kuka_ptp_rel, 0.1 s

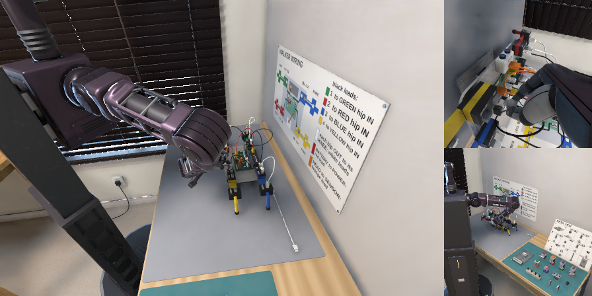R joints 9 87 -79 128 -52 -61 62, 324 -360 125, 55 -61 -56, 75 66 2, 2, tips 13 29 104, 13 49 105, 6 38 53, -9 36 47, -18 35 42. Torso joints 714. Base. Camera -155 -695 646, 64 49 -60, 56 -83 -8

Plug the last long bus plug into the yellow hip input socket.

PTP_REL {A1 -0.19, A2 -0.29, A3 -0.10, A4 -0.42, A5 -0.81, A6 -0.30, A7 0.67}
GRIP(0.0)
